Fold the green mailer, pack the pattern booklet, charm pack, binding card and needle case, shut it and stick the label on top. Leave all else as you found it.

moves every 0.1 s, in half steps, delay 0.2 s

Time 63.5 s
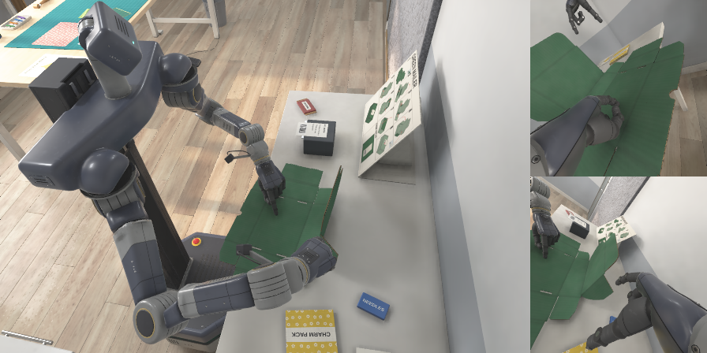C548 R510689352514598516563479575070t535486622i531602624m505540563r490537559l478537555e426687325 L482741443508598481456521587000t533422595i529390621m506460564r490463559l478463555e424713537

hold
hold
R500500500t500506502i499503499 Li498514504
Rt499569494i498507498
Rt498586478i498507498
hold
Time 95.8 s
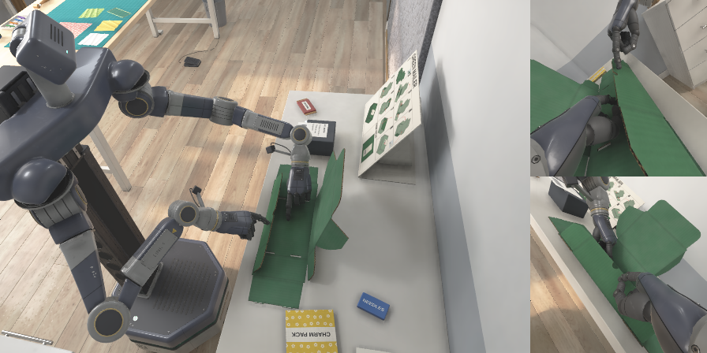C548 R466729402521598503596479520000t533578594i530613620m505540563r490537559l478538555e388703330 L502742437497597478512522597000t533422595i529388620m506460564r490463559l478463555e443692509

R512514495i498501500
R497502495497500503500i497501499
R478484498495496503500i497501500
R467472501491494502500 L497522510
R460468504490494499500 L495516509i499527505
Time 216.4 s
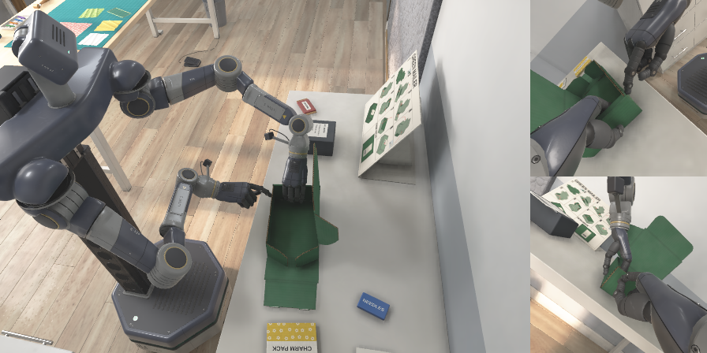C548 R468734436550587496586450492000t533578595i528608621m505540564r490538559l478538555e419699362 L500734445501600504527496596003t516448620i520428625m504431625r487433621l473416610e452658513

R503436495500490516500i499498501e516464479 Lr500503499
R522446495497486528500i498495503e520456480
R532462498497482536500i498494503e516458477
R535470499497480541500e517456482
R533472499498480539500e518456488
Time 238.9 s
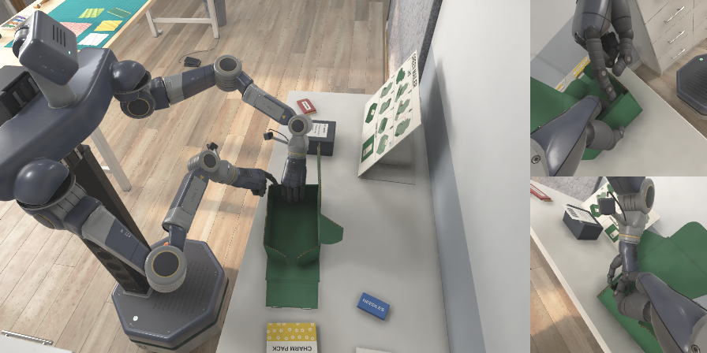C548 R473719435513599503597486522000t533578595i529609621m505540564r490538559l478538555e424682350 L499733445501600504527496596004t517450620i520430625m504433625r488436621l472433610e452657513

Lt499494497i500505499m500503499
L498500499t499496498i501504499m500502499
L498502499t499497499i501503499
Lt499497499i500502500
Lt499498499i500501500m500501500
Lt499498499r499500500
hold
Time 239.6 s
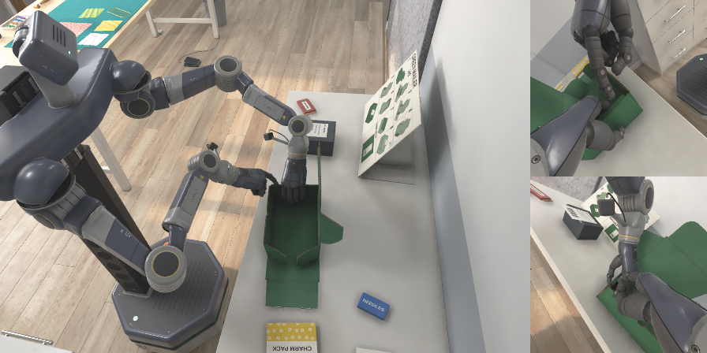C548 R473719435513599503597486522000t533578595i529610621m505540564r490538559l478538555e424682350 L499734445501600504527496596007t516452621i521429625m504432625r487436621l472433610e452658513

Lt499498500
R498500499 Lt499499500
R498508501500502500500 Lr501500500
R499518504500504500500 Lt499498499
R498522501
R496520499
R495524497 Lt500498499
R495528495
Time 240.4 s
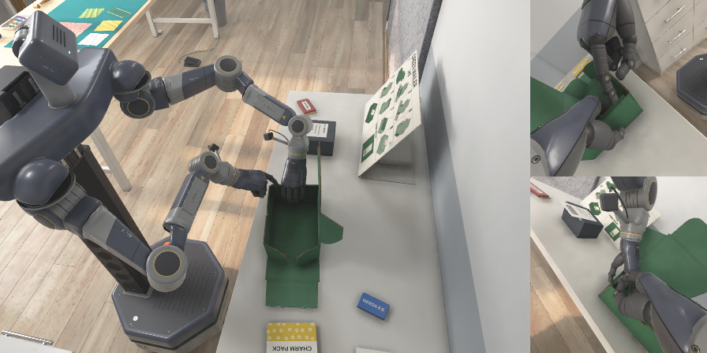C548 R473722435514599504597485520000t533578595i529611620m505540564r490538559l478538555e423684351 L499734445501600504527496596007t516453622i521429625m504432625r488435621l472433610e452658513

R498530493i500497502
R498534493i500496502
R498536493i499494503
R498536493i498493504 Lt501496499
R500536494i496489506
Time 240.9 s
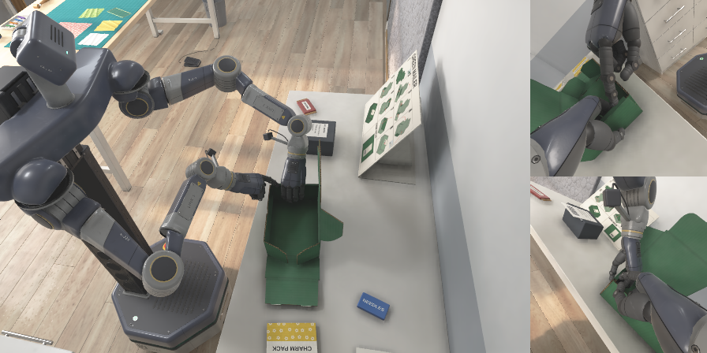C548 R472724435518598506596481521000t533578595i532620616m505540564r490538559l478538555e421687349 L498734445501600504527496596008t515454622i521430625m504433625r488435621l472433610e452658512

R500536492i495486507e505498505 Li500503499
R502532492i494481509 Lt501497499m500501500
Ri493480510 Li500502500
Ri492477511
Ri492476511 Ll500501500
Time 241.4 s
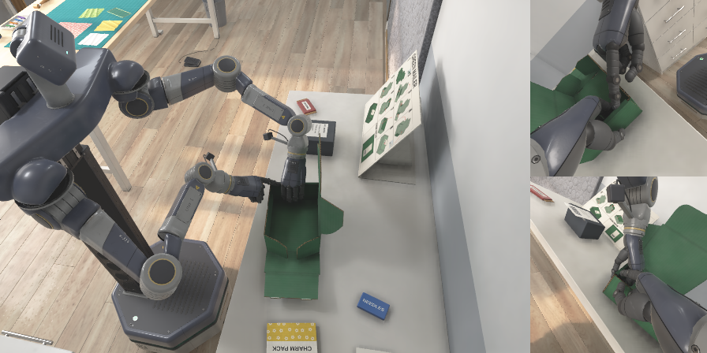C548 R471726435520598507595479521000t533578595i534626613m505540564r490538559l478538555e420688348 L498734445501600504527496596008t515455623i521431625m504433625r488435621l472433610e452658512

R503526490i491474511
R505508491i492472511 Lt501496499m500501500
R508488492i492470511
R507474496i495471509 Li500503499m500502499l500501500
R500462492i496472507e519466507 Lt500497499
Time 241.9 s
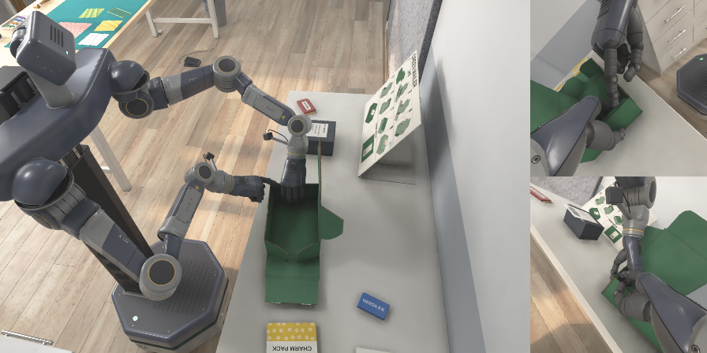C548 R472725434520598507596479521000t533578595i529620616m505540564r490538559l478538555e420688348 L498734445501600504527496596007t515454623i521431625m504434625r488435621l472433610e452658512

R493450471i502501500e505464481
R485452446i504513497 L496498501
R483462425i504515497 Li500503500
R482470410500498500500i502511497e448492424
R493480403500490500500i501506498e431492415
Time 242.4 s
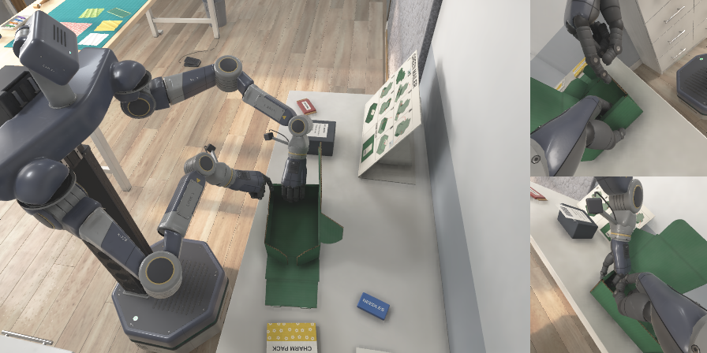C548 R472714426514599503597486520000t533578595i527602624m505540564r490538559l478538555e419681341 L499734445501600504527496596006t516454623i521431625m504434625r488435621l472434610e452658513

R505488402500482500500e424490422 Lt499496499
R518494403499474502500
R524498403499470502500
R528500404500468500500 Lm500502500l500501500
R530500404501466498500
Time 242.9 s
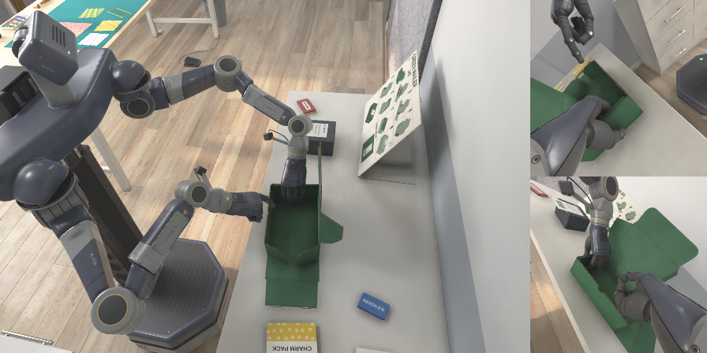C548 R472710402513599505594486533000t533578595i529610621m505540564r490538559l478538555e402678323 L499734445501600504527496596006t515454623i521431625m504434625r488435621l472434610e452658513

R528500402501466498500
R528500402500468500500 Lt500495498i500503499
R527502406500466500500
R525500414500468500500e511502505
R514500448500480500500e512494503
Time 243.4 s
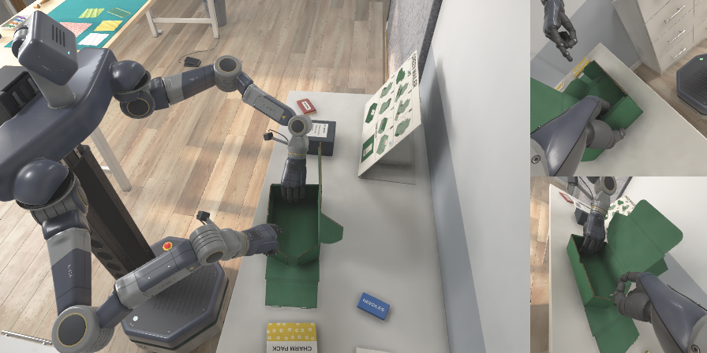C548 R481710372510599509577486562000t533578595i529610621m505540564r490538559l478538555e389678316 L499734445501600504527496596006t515454623i521431625m504434625r488435621l472435610e452658513

R504498485e508496502
hold
hold
hold
R498500501
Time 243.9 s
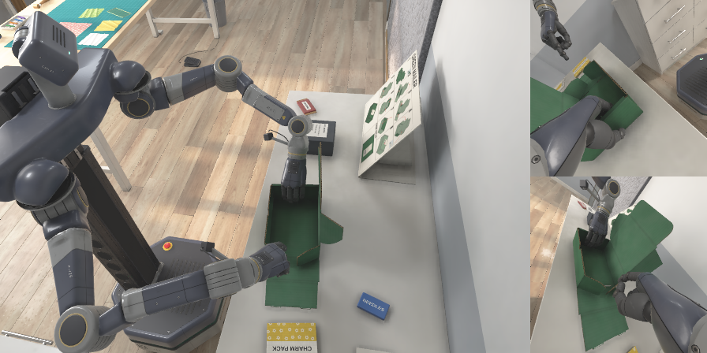C548 R484710362509599511569486571000t533578595i529610621m505540564r490538559l478538555e390678316 L499734445501600504527496596006t515454623i521431625m504434625r488435621l472435610e452658513

R497500503
hold
R497500503
hold
hold
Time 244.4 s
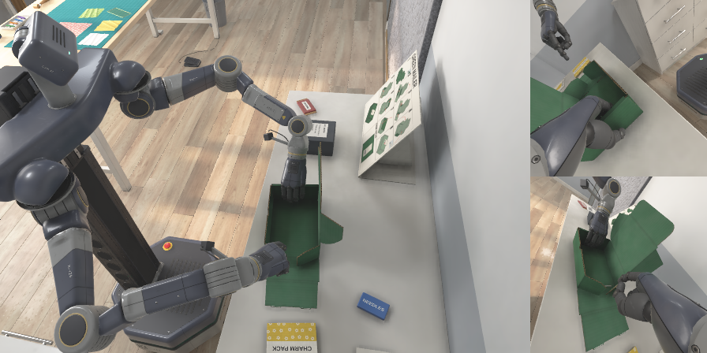C548 R484710363509599511569486571000t533578595i529610621m505540564r490538559l478538555e390678316 L499734445501600504527496596006t515454623i521431625m504434625r488435621l472435610e452658513

hold
Lt500488495i500507499m500504499r500501500
Lt501479490i500513497m500507498r500502499
Lt502475487i500515496m501508497r500503499
L497498503m501509497
L496498514500504500500t502476487i499515496
L493498525500510500500
L492498531500510500500
L494498531500510500500
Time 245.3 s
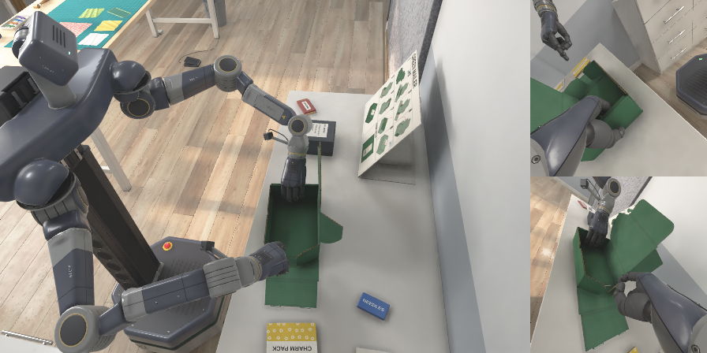C548 R484710363509599511569486571000t533578595i529610621m505540564r490538559l478538555e390678316 L498734446501600504528496596004t516452623i521432625m504435625r488437621l472435610e452658514

L494498531500512500500
L492498529500510500500
L495500519
L496500507502502501500
hold
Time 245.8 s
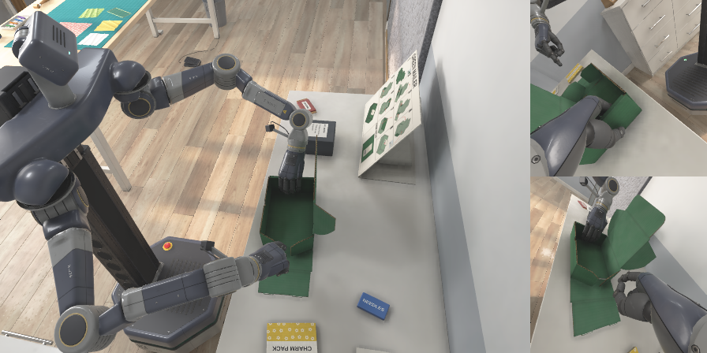C548 R484710363509599511569486571000t533578595i529610621m505540564r490538559l478538555e390678316 L497734455501600503538496592003t516452623i520431625m504435625r488438620l472435610e450658518

hold
R528522528495502503500 L498498499
R554544554493504504500
R545560549495504505500
R518564532e525518523
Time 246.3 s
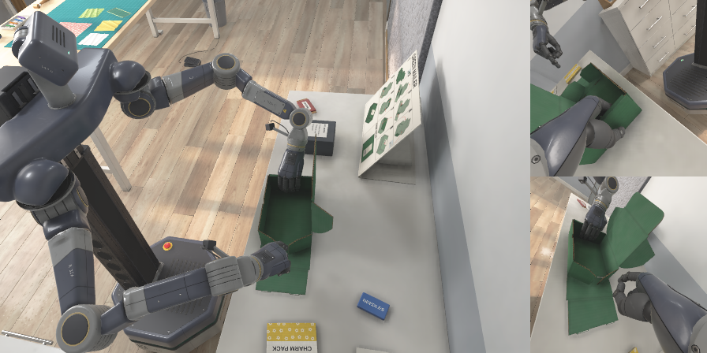C548 R488714367508599509570488570000t533578595i529610621m505540564r490538559l478538555e397678320 L497734455501600504538496592004t516452623i520431625m504435625r488438620l472435610e450658517

R496552530
R484538537
R484520552 Lt500477487i500516495r500501500
R492508562
R506502564
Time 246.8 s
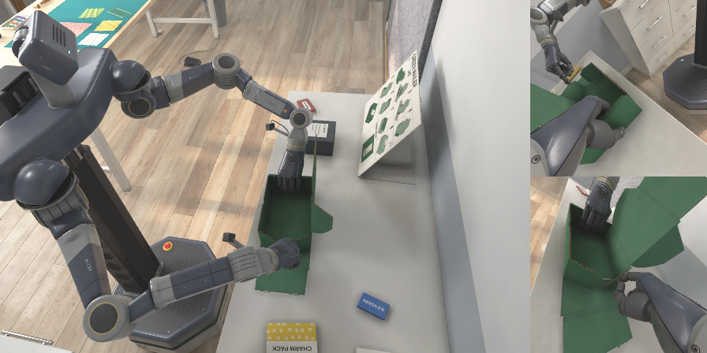C548 R491728377506600507572491569000t533578595i528610621m505540564r490538559l478538555e400683324 L497734455501600504538496592004t516452623i520432625m504435625r488438620l472435610e450658517

R519500559e544490528
R532498550i501500500
R533500538
R522500520500500500500i501501500
hold
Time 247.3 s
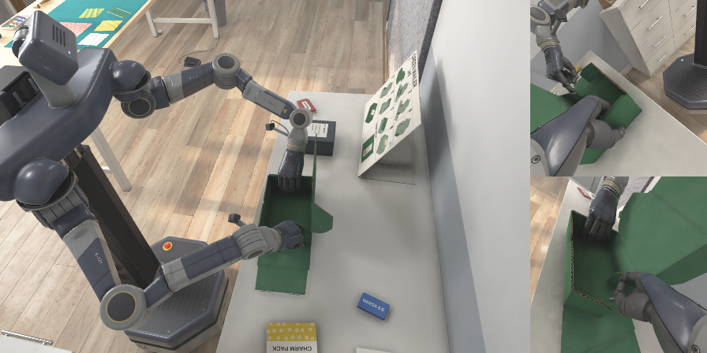C548 R495728392506600507572491569000t533578595i528609621m505540564r490538559l478538555e408682329 L497734455501600504538496592003t516452623i520432625m504435625r488438621l472435610e450658517

Ri500502500
R493498494
R471496469
R451488443i500502499e451502458 L498498499
R460468431i500502499e455490459
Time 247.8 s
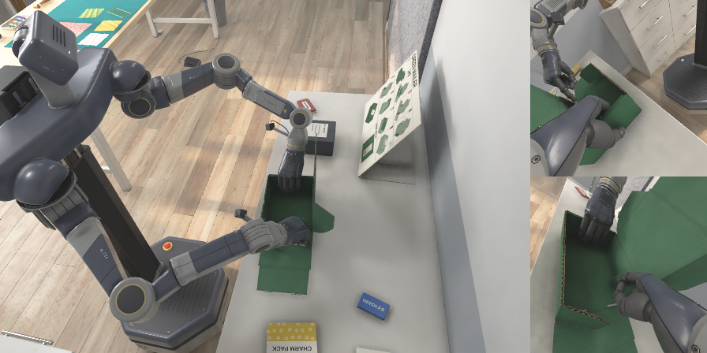C548 R497728393506600507571491569000t533578595i529610622m505540564r490538559l478538555e408682329 L497734455501600504538496592003t516452622i520432625m504435625r488438621l472435610e450658517

R478452434500498500500i499500500e471480469
R482454452500490500500i499499500e484484481
R475464470500478500500
R466478479500470500500i500499500
R460492481500466500500 Lt499477487r500502500
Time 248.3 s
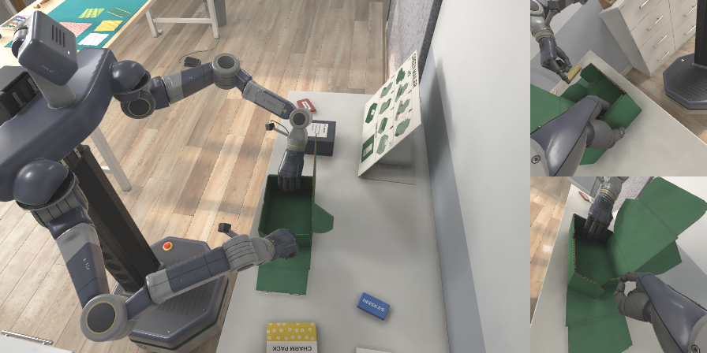C548 R489720378506600507569490572000t533578595i529611621m505540564r490538559l478538555e400679322 L497734455501600504538496592003t516452622i520432625m504435625r488438621l472435610e450658517

R457498482499466502500
R461504483499468502500
R478528490500478500500
R498550501500490500500e505518512
R514548518e520512518
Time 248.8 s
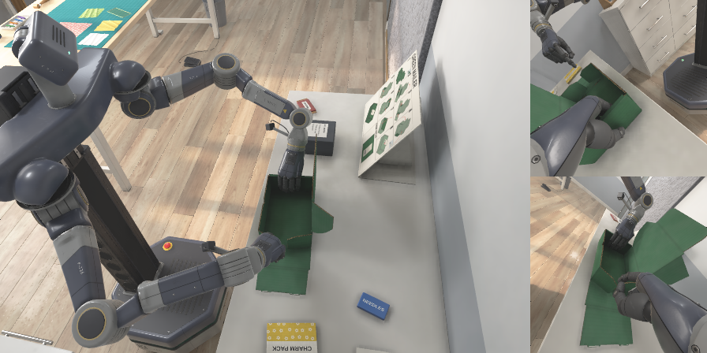C548 R478718373504600509543490590000t533578595i529610621m505540564r490538559l478538555e396682320 L497734455501600504538496592003t516452622i520432625m504435625r488439621l472435610e450658517

R524530533e531506523
R523514547e535502524
R518504557e533500523
R504500561e526500519
R490500561e515502512
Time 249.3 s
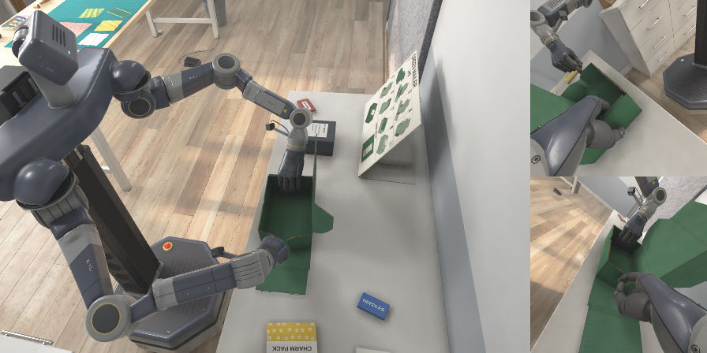C548 R483728381503600509540491591000t533578595i529609621m505540564r490538559l478538555e403684326 L497734455501600504538496592004t516452622i520432625m504435625r488439621l472435610e450658517

R477500554
R472500544
R479500523i501502500
Lt499477488r500503499
hold
